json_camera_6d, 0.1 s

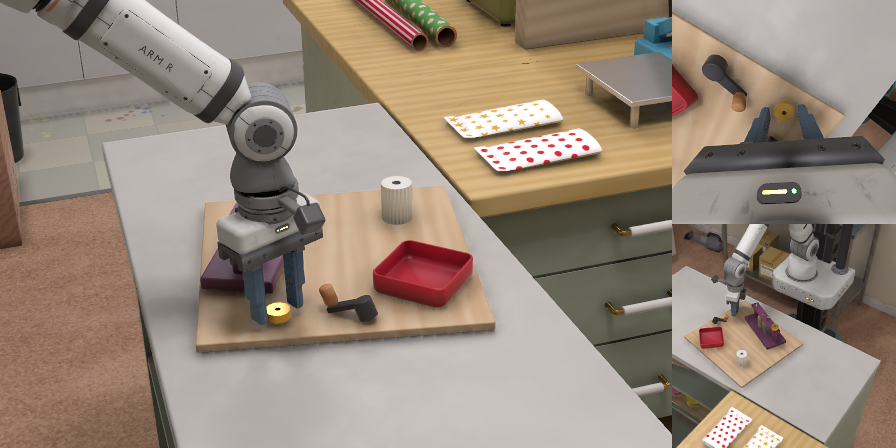R -67 91 1279, 5 88 46, -77 33 -54, 40. Camera 708, -4 -88 -47
{"arm": {"position": [-0.067, 0.091, 1.279], "rotation": [0.632, 0.328, -0.702, -0.773, 0.331, -0.542], "gripper": 0.040}}

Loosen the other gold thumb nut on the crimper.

{"arm": {"position": [-0.070, 0.059, 1.272], "rotation": [0.529, 0.370, -0.764, -0.847, 0.289, -0.447], "gripper": 0.043}}
